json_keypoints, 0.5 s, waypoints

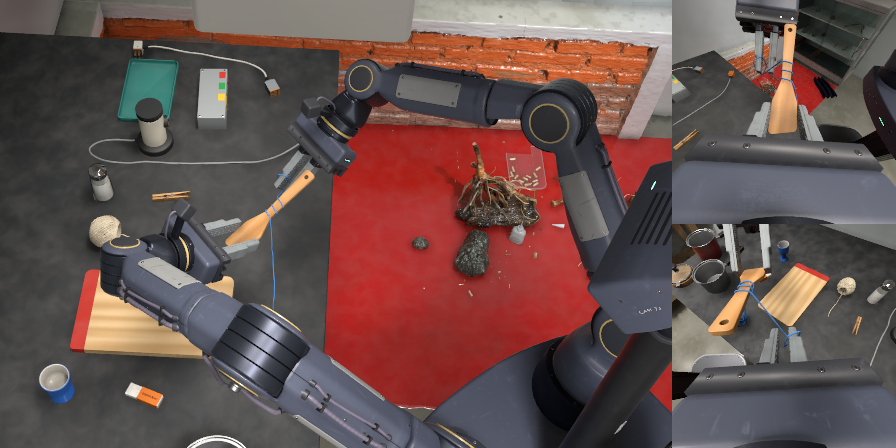R 589 81 1020, -2 76 -65, 100 3 0, 13. L 541 201 1039, 3 -88 -47, -100 -4 1, 38. Camera -174 599 2309, 42 -35 -83, -59 -80 3
{"right": {"points": [592.2, -10.6, 1097.8, 572.8, 80.5, 1020.3, 606.0, 81.6, 1020.4]}, "left": {"points": [537.4, 307.3, 1094.6, 512.2, 200.0, 1038.8, 570.6, 202.4, 1038.5]}}

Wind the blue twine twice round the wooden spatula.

{"right": {"points": [591.1, -39.5, 1110.2, 571.6, 52.0, 1033.3, 604.8, 53.1, 1033.3]}, "left": {"points": [537.6, 307.2, 1094.3, 517.4, 200.1, 1038.5, 565.9, 202.1, 1038.2]}}
